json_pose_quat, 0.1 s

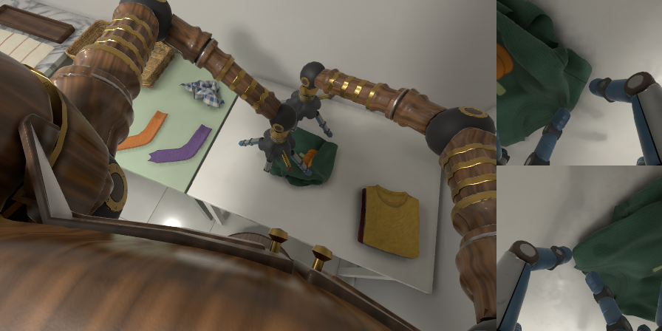R 715 42 67, 5 -1 -100, -99 13 -5, 34, tips 0 -27 179, 144 0 159, 0 26 179, -146 0 157. L 507 80 66, 0 0 -100, -100 8 0, 44, tips 0 32 179, 146 0 158, 0 -32 179, -146 0 158. Base. Camera 94 24 916, 38 15 -91, 37 -93 0
{"right": {"position": [0.715, 0.042, 0.067], "rotation": [0.017, -0.658, 0.753, -0.019], "gripper": 0.034, "thumb": [0.000, -0.027, 0.179], "index": [0.144, 0.000, 0.159], "middle": [0.000, 0.026, 0.179], "ring": [-0.146, 0.000, 0.157]}, "left": {"position": [0.507, 0.080, 0.066], "rotation": [0.002, 0.677, -0.736, 0.001], "gripper": 0.044, "thumb": [0.000, 0.032, 0.179], "index": [0.146, 0.000, 0.158], "middle": [0.000, -0.032, 0.179], "ring": [-0.146, 0.000, 0.158]}, "base": [0.000, 0.000, 0.000]}

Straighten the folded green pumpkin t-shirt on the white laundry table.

{"right": {"position": [0.715, 0.041, 0.067], "rotation": [0.017, -0.657, 0.754, -0.019], "index": [0.146, 0.000, 0.158], "middle": [0.000, 0.027, 0.179]}, "left": {"position": [0.508, 0.080, 0.067], "gripper": 0.045}}
